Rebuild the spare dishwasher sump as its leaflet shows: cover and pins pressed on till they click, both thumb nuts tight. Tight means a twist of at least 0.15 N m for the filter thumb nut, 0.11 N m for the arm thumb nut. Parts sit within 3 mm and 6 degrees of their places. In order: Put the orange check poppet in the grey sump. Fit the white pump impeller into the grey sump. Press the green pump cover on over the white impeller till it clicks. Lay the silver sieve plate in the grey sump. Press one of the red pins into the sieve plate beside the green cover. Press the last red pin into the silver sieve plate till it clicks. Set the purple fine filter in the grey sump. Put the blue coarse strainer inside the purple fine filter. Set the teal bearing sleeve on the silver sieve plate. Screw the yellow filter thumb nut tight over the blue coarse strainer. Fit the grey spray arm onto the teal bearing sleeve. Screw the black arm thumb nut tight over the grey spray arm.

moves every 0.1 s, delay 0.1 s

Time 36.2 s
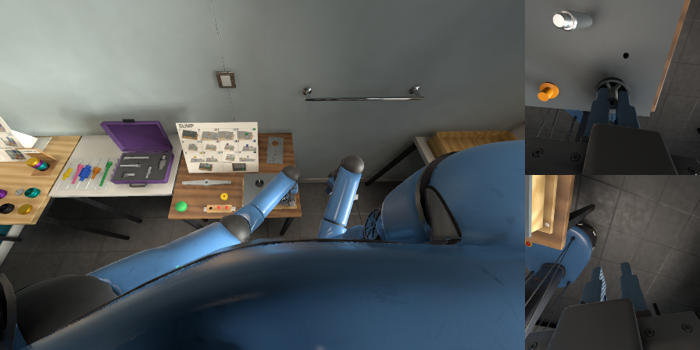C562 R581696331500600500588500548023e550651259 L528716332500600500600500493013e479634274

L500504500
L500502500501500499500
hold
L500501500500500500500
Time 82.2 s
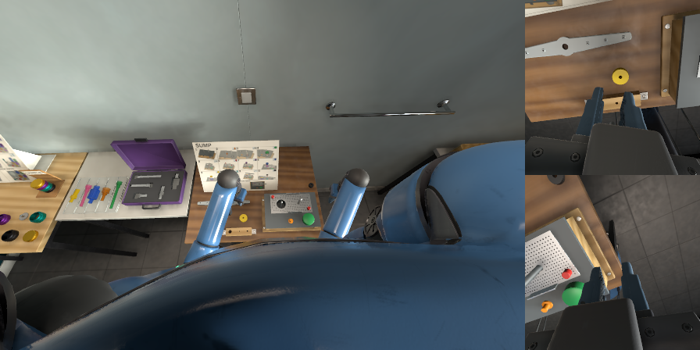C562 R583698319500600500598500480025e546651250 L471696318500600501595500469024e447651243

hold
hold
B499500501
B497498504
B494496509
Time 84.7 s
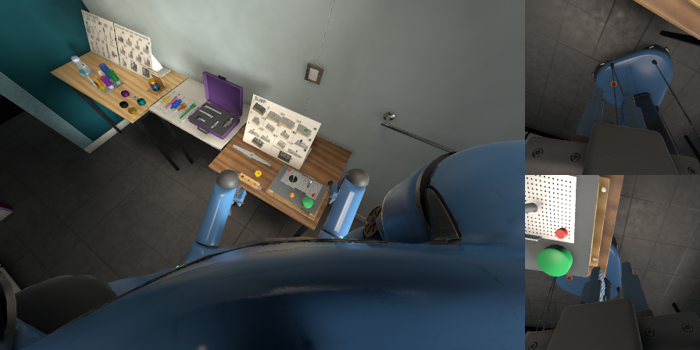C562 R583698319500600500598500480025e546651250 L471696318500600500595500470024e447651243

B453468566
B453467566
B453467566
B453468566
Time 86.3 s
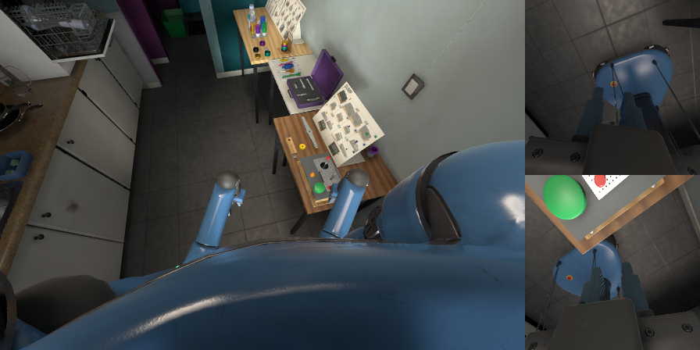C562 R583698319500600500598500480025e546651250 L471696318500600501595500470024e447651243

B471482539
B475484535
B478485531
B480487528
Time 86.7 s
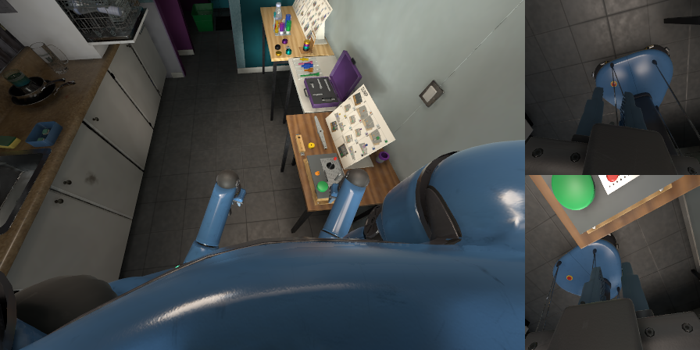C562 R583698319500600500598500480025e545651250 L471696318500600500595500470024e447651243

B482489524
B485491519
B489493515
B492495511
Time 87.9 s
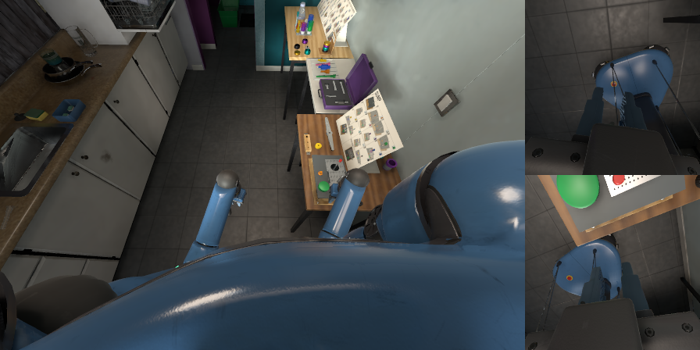C562 R584698319500600500598500480025e547651250 L471697318500600500595500470024e448651242

B495469508
B495466509
B494462509
B493459510
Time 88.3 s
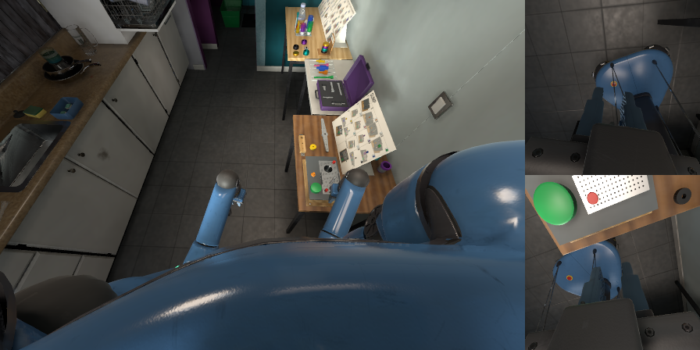C562 R583698319500600500598500480025e546651250 L471696318500600500595500470024e447651242

B493456511
B493454512
B493452512
B492450512
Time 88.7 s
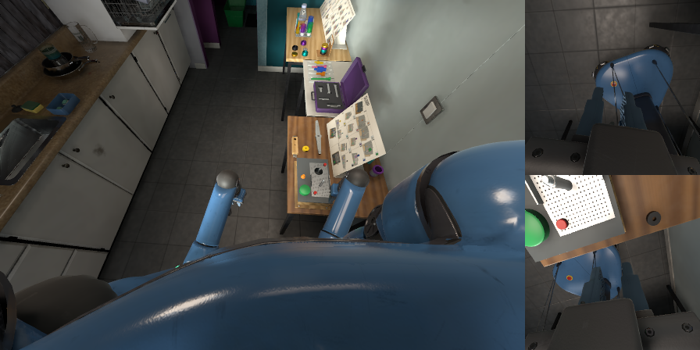C562 R583698319500600500598500480025e546651250 L471696318500600500595500470024e447651242

B492450513
B492450513
B492450513
B492450512
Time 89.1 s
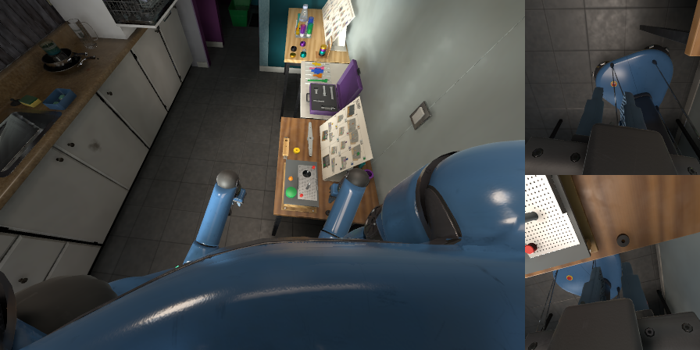C562 R583699319500600500598500480025e546651250 L471696318500600500595500470024e447651242

B493451512
B493453512
B493456512
B493458511
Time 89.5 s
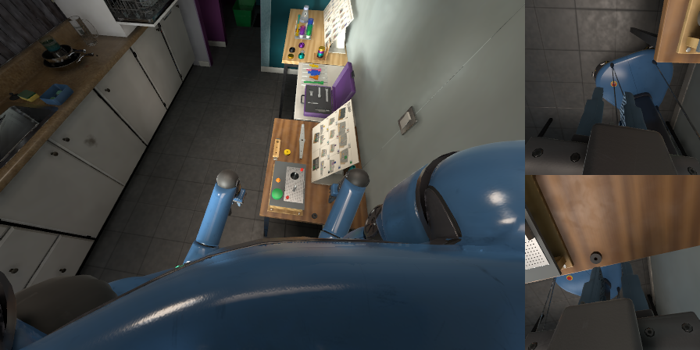C562 R583699319500600500598500480025e545651250 L471696318500600500595500470024e447651242

B494461509
B494465508
B495469508
B496473507
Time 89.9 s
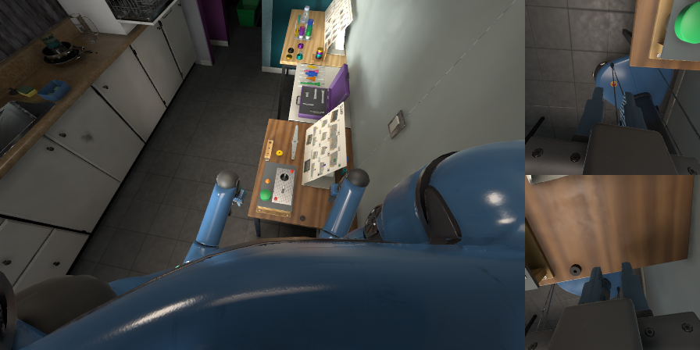C562 R583699319500600500598500480025e545651250 L470696318500600500595500470024e447651242

B497477506
B497481505
B497486504
B498492502
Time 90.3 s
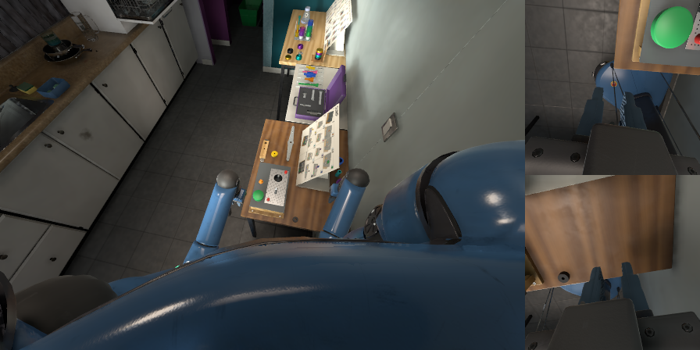C562 R583699319500600500598500480025e545651250 L470696318500600500595500470024e447651242

hold
hold
hold
hold
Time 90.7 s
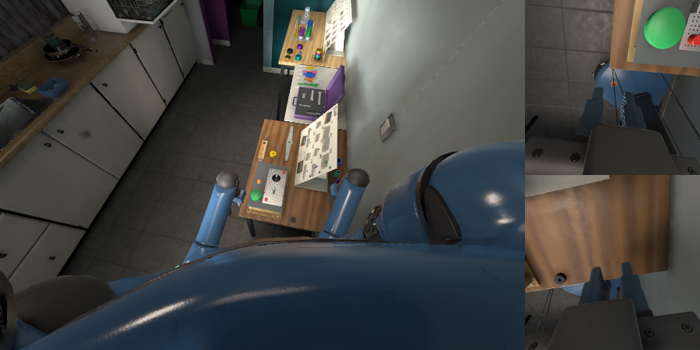C562 R583699319500600500598500480025e545651250 L470696318500600500595500470024e447651242

hold
hold
hold
hold
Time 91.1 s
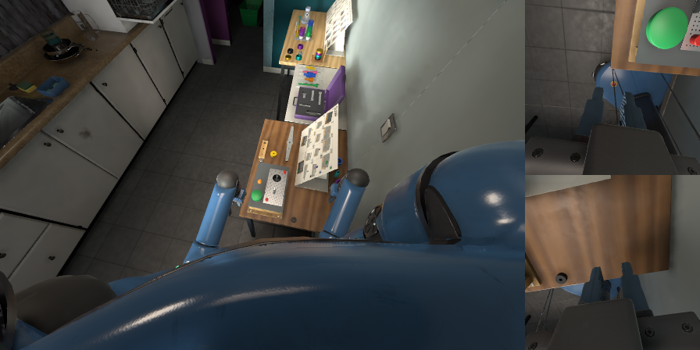C562 R583699319500600500598500480025e546651250 L471696318500600500595500470024e447651242

hold
hold
R500502500 L500502500
R500508500e500508500 L500508500e500508500
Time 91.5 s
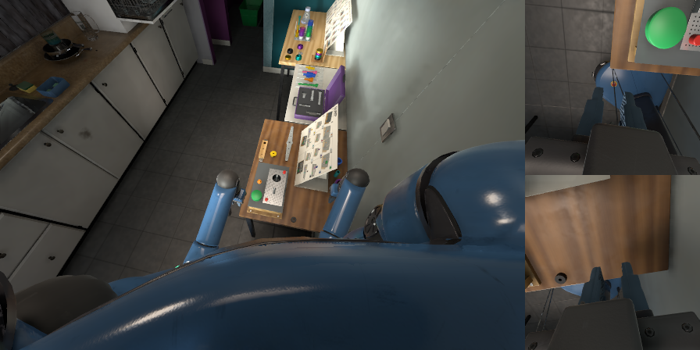C562 R583698319500600500598500480025e546651250 L471696318500600500595500470024e447651242

R500516500e500517500 L500516500e500517500
R500521500e500521500 L500521500e500521500
R500521500e500520500 L500521500e500520500
R500518500e500520500 L500518500e500520500
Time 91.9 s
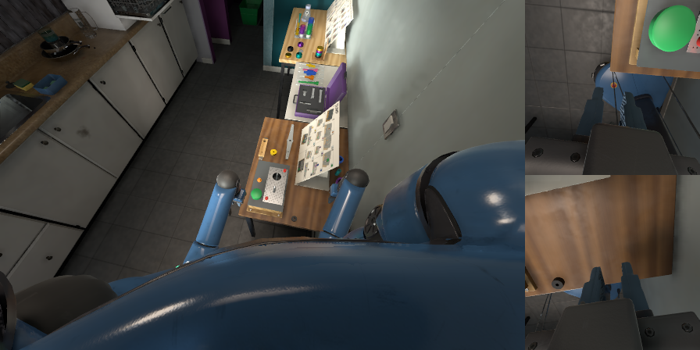C562 R583699319500600500598500480025e546651250 L471697318500600500595500470024e447651242

R500510500e500514500 L500511500e500514500
hold
hold
hold
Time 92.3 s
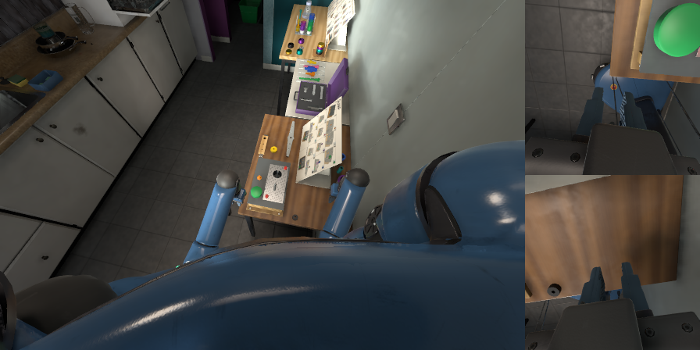C562 R583698319500600500598500480025e546651250 L471696318500600500595500470024e447651242

L500500499
hold
R505502504500500500540
R514505511501500501540
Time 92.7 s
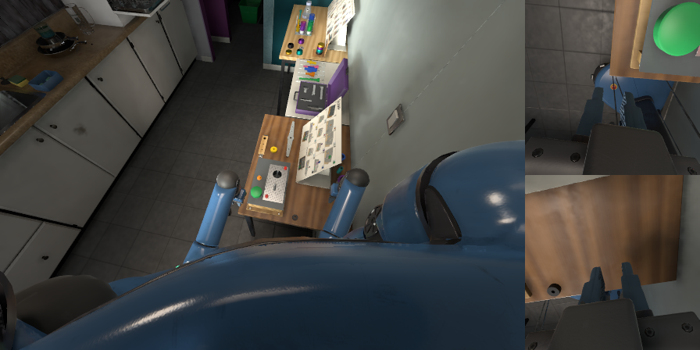C562 R584699320500600500598500480025e546651250 L471697318500600500595500470024e447651242

R522507519501500501540
R527508526501501500540
R528507530501501500530
R525505532
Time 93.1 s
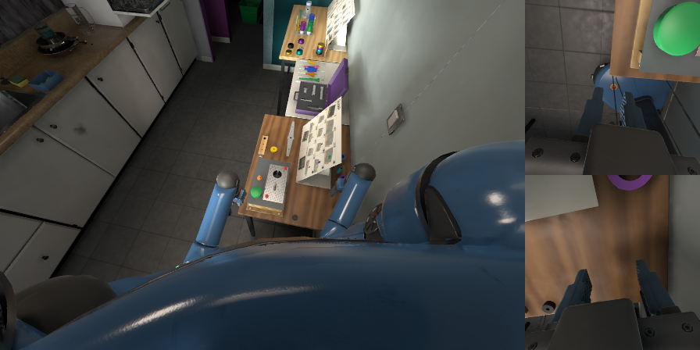C562 R594702329499600501598501479065e551651259 L471697318500600500595500470024e447651242

R521503533500499499500
R519503533
R517503532500500499500
R516505529499500499500
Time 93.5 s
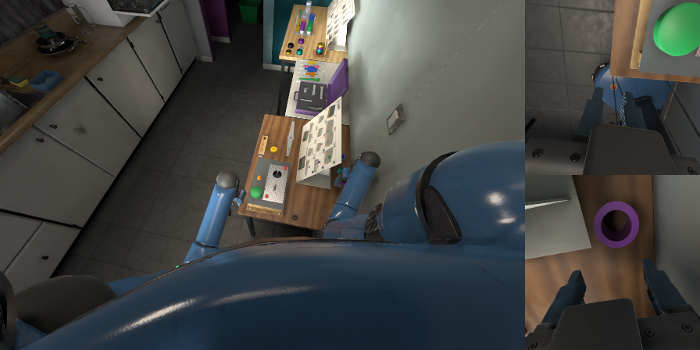C562 R603704344499600501598501480075e560649274 L471697318500600500595500470024e447651242

R513506523
R510506518
R506504511
hold
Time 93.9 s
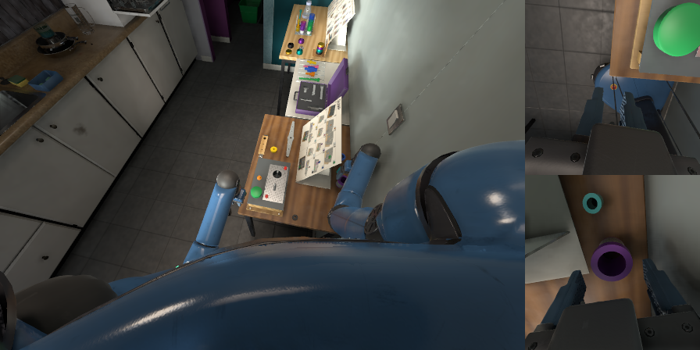C562 R609707353500600500598500480075e566645284 L471697317500600500595500470024e447651242

hold
R500500499
hold
R500504500
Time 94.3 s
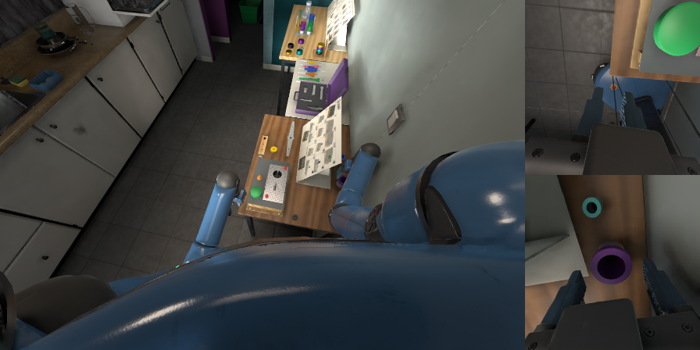C562 R609707354500600500598500480075e567645286 L471697318500600500595500470024e447651242

R498511500
R498515500
R499514500
R500510500
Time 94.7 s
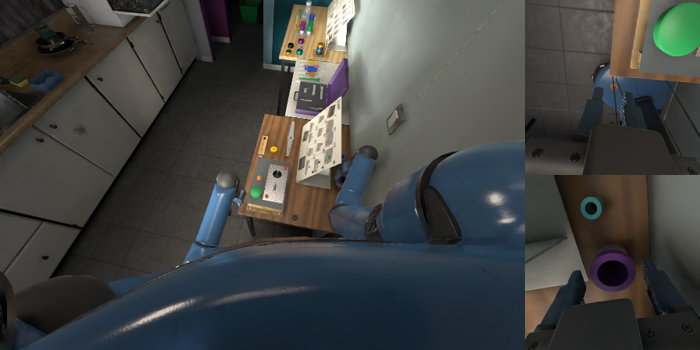C562 R608712354500600500598500480075e567645286 L471697318500600500595500470024e447651242

hold
hold
hold
R499500499
R499500500500500500460
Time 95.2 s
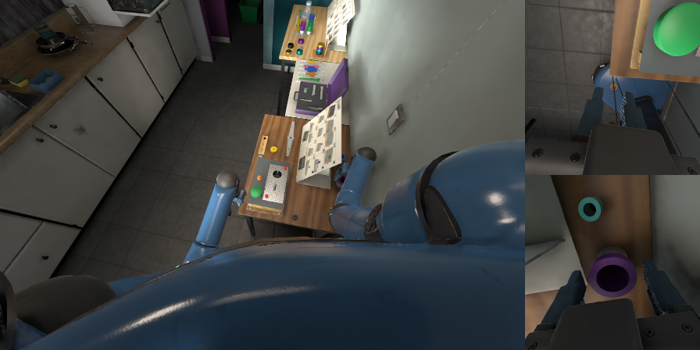C562 R608714354500600500598500480075e567645286 L471697318500600500595500470024e447651242

R500500500500500500460
R500500500500500500460
hold
R500499500500500500460
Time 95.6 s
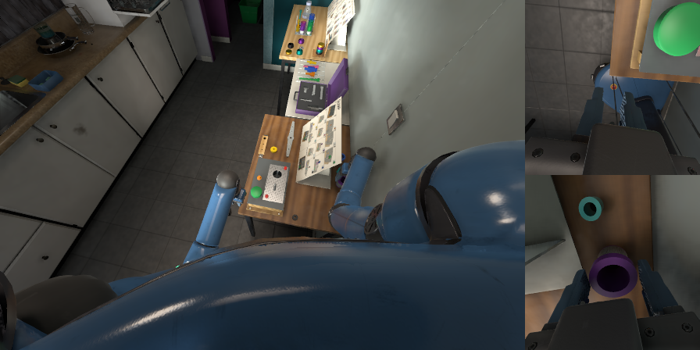C562 R608714354500600500598500480057e567645286 L471697318500600500595500470024e447651242

R500499500500500500490
R500496499500500500490
R499490497500500500490
R496486491502500499500
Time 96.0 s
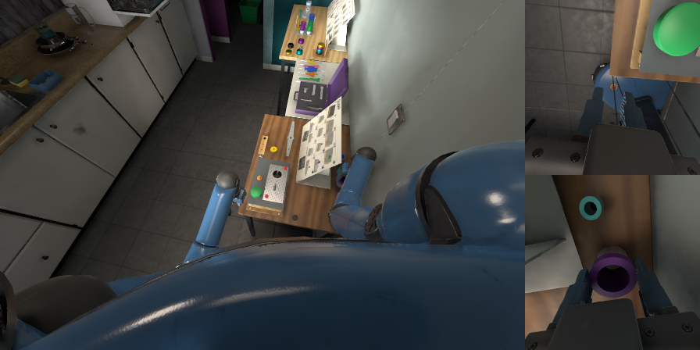C562 R608712353500600500598500480056e567645286 L471697318500600500595500470024e447651242

R492486482504500498500
R488487474505500498500
R485489471506500499500
R481491470506500500500
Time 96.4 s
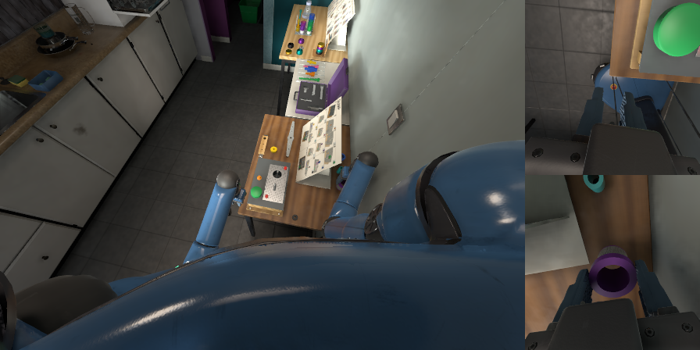C562 R604706345503600506598499480056e561648275 L471697318500600500595500470024e447651242

R477492472506500501500
R473491477505500502500
R470490484504500502500
R467489491
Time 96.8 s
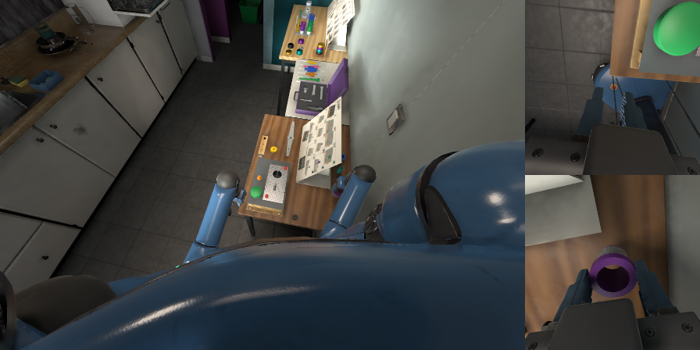C562 R593702334501599515598502480056e551651259 L471697318500600500595500470024e447651242

R466488498500501501500
R464486502499502501500
R463486505498502501500
R463486508498502501500
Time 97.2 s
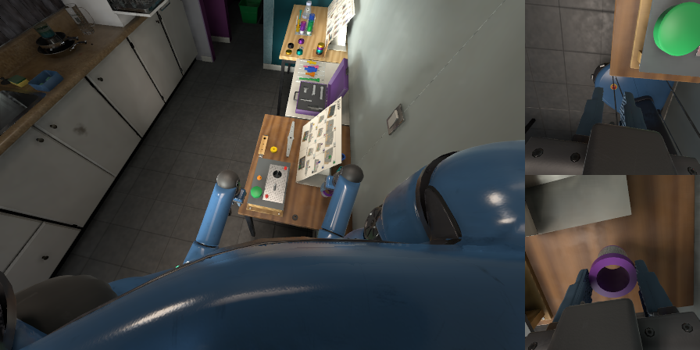C562 R578696333501599515597502478056e547651251 L471697318500600500595500470024e447651242

R464486510498502501500
R465487511498501501500
R467488512497501501500
R468488513497501501500
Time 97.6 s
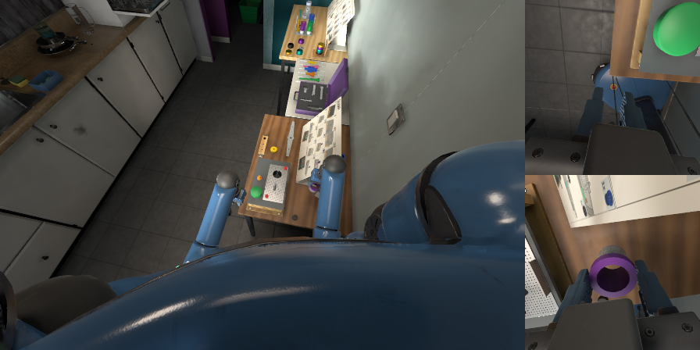C562 R562691337501599512597502475056e549651253 L471697318500600500595500470024e447651242

R468488515497501501500
R465488518497501501500
R461488522497500501500
R456488526497500501500
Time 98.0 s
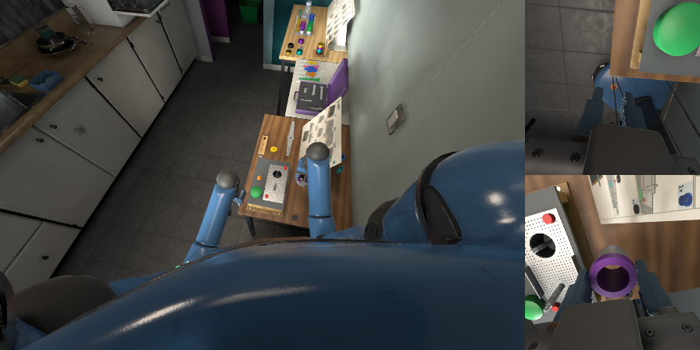C562 R546685345500600507596502474056e550651262 L471697318500600500595500470024e447651242

R451490529496500501500
R453495528496500501500
R460502525497500500500
R472510518498500500500
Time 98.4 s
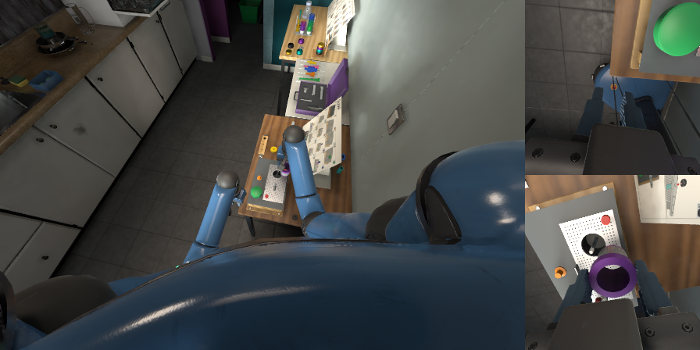C562 R526682357500600501596500473056e545648280 L471697318500600500595500470024e447651242

R487519508
R497523502
R500522499
R501515499
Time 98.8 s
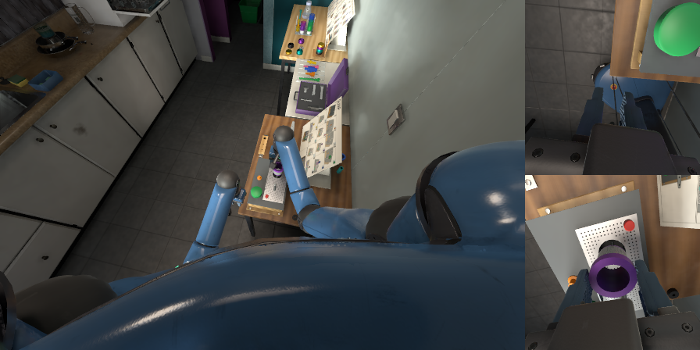C562 R520691361500600500596500473056e542646285 L471697318500600500595500470024e447651242

R501507500
hold
hold
hold
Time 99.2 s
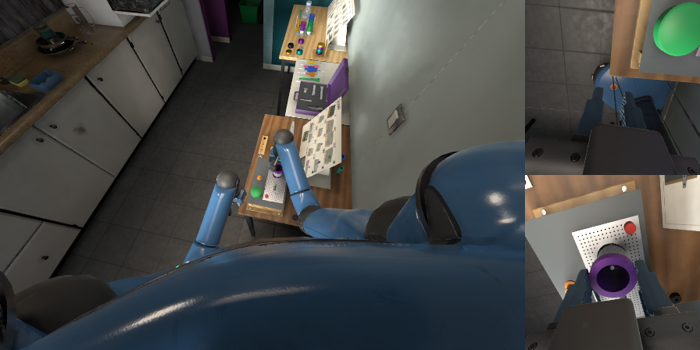C562 R521694360500600500596500473056e542647284 L471697318500600500595500470024e447651242

hold
R500499499
R500499499
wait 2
R500500500
R499502500
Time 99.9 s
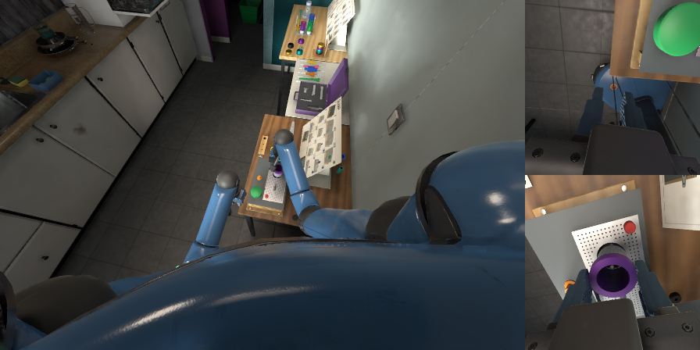C562 R521694360500600500596500473056e542647284 L471697318500600500595500470024e447651242

R499504500
R500504500
R500504500
R500504500
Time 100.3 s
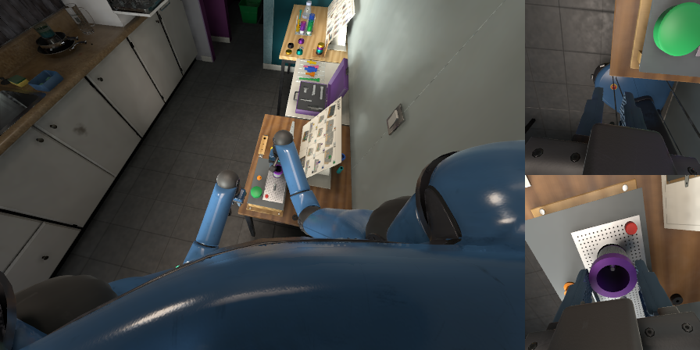C562 R520695360500600500596500473056e542647284 L471697318500600500595500470024e447651242

R500504499
R500504499
R500503500
hold
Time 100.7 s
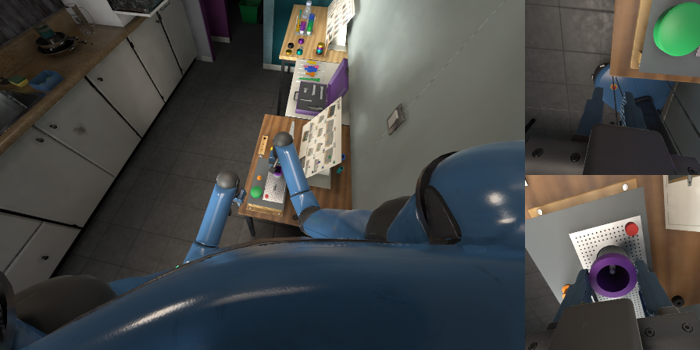C562 R520697360500600500596500473056e542647284 L471697318500600500595500470024e447651242

hold
hold
R500507500
R500515500
R500518499
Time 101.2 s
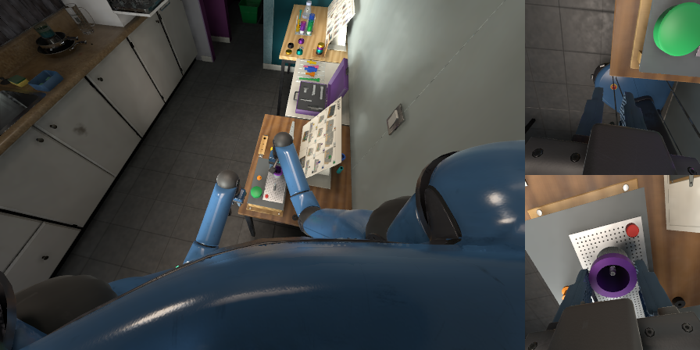C562 R520699360500600500596500473056e542647284 L471697318500600500595500470024e447651242

R500517499
R500512500
R500507500
R500503500
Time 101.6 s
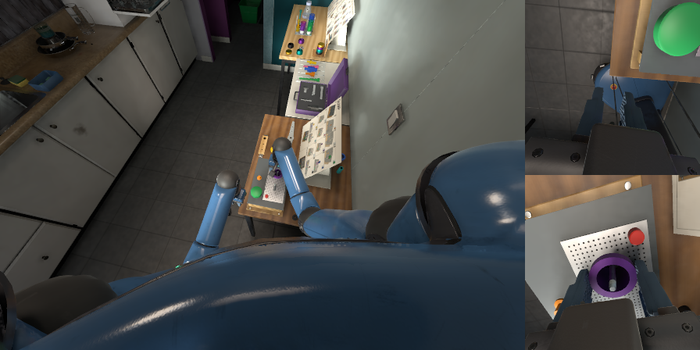C562 R520706360500600500596500473056e542647283 L471697318500600500595500470024e447651242

hold
hold
R500500500500500500511
hold
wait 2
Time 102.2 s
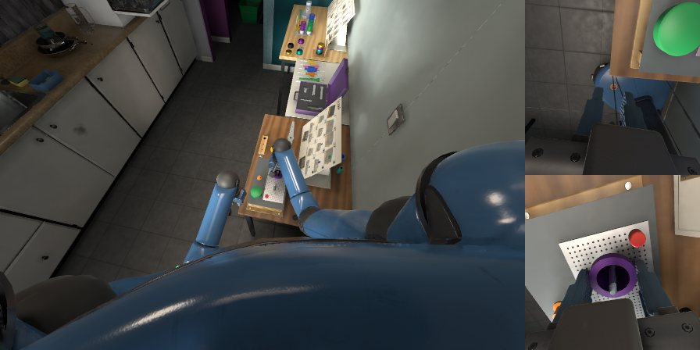C562 R520707360500600500596500473056e542647284 L471697318500600500595500470024e447651242

hold
hold
R500493499
R500482499501500501500
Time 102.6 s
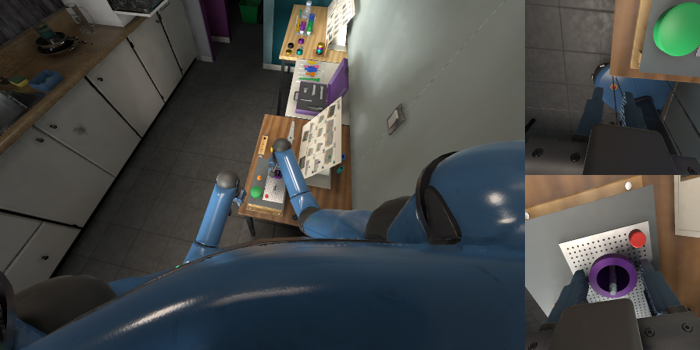C562 R520707360500600500596500473067e542647283 L471697318500600500595500470024e447651242

R502473496504499502500
R508468491506498503500
R519472485507498504500
R534480478508498503500
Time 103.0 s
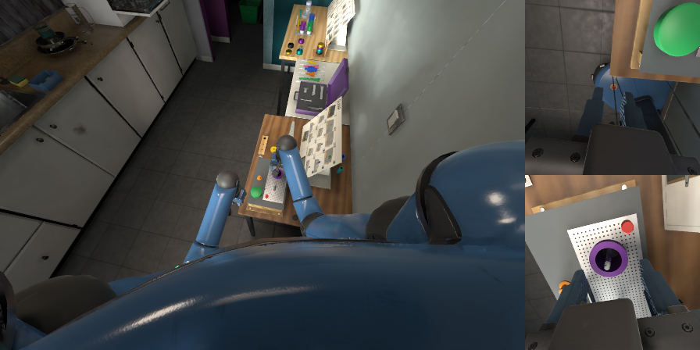C562 R523694358496600507597505476067e544648278 L471697317500600500595500470024e447651242

R545490474507498501500
R549498474506498499500
R547503477506499499500
R542505481505499499500
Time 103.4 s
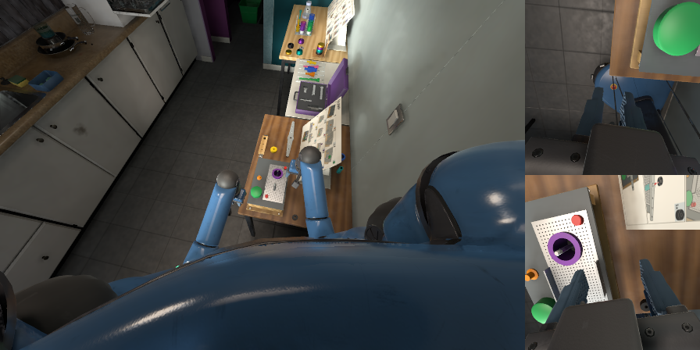C562 R542691347494598517597510479067e549651261 L471697318500600500595500470024e447651242

R538505484504499499500
R536506486503499499500
R536507488503499499500
R536507491503499499500
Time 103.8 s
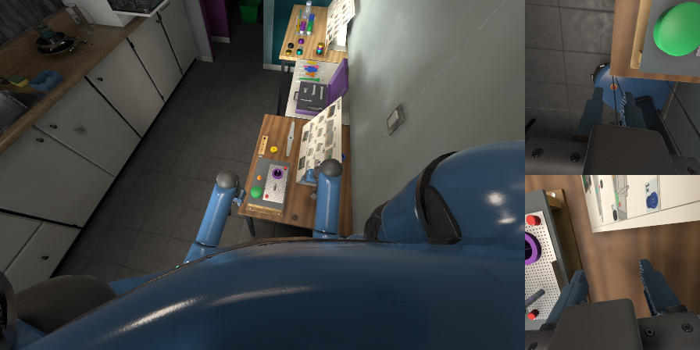C562 R559693340494597523598510482067e549651250 L471697318500600500595500470024e447651242

R536507493503499499500
R537508494503499499500
R538508496503499498500
R539508498503499498500
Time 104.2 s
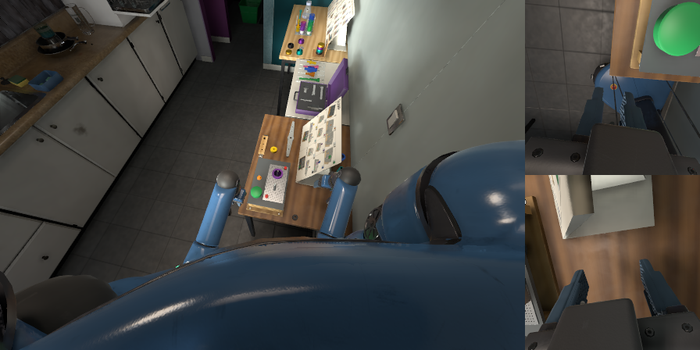C562 R575697337494596528598510484067e546650248 L471697318500600500595500470024e447651242

R539507501503499498500
R537506505503500498500
R534504511503502497500
R531501518502503497500
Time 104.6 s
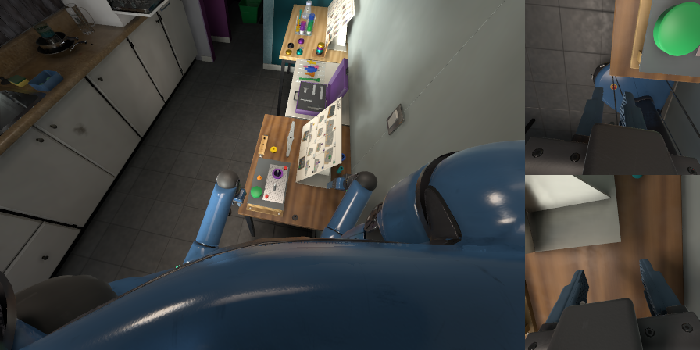C562 R592700338497594533598509485067e547651253 L471697318500600500595500470024e447651242

R527498524501503496500
R523495529501503496500
R518492532501502496500
R514491533500502496500
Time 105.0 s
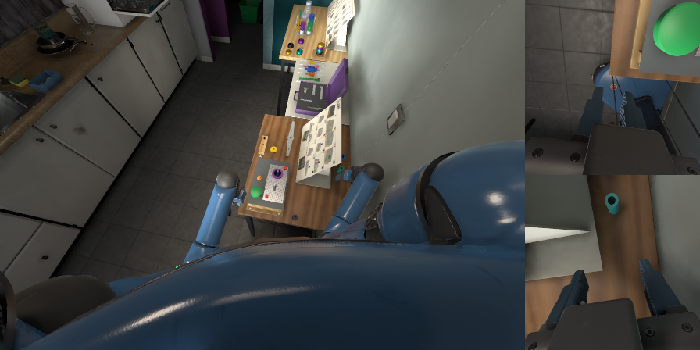C562 R604699350503594535598504481067e554651263 L471697318500600500595500470024e447651242

R512493534500502496500
R511495534500501497500
R510497534500501497500
R508500534500501497500
